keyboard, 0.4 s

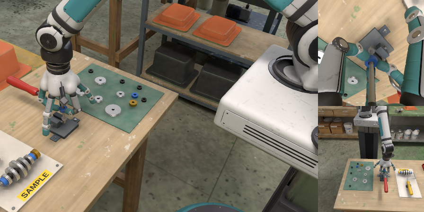R -209 634 679, 0 100 0, -82 0 57, 19, tips 0 -17 132, 89 -29 145, 10 15 132, -11 14 132, -89 -29 145. Base. Camera 709, 8 65 76, 99 -12 0

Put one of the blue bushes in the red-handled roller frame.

> s1 q1 z3 thumb 0 -3 1 middle 3 4 1 ring -3 4 0
